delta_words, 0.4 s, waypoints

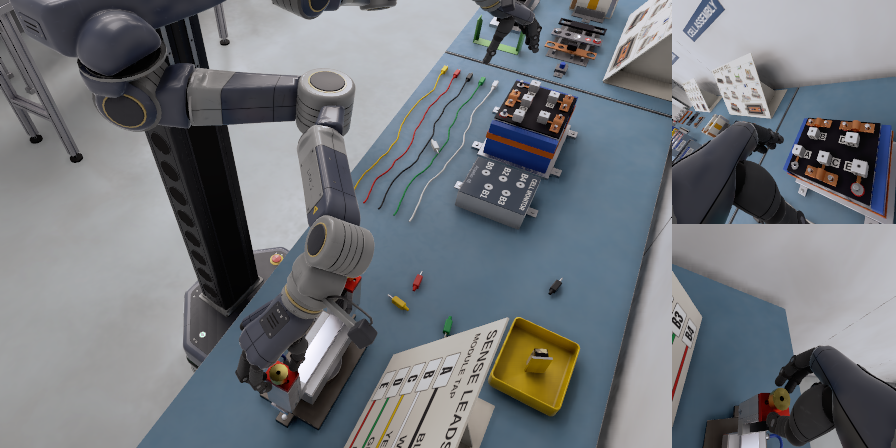R -88 731 333, 0 100 0, -86 0 -51, 32, tips 15 23 124, 24 70 125, 6 69 125, -10 41 58, -22 40 53. L 392 671 1071, 7 100 -4, -95 6 -30, 96, tips 15 12 123, 21 -106 124, 4 -106 125, -13 -107 122, -28 -104 102. Base. Camera 902, 0 76 64, 100 1 0

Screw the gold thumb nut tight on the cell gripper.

R up 1 away 1 ccw 41 open 1t499500500i500500500m500500500r500499506l500499505 L right 0 tipaway 0 B500500500
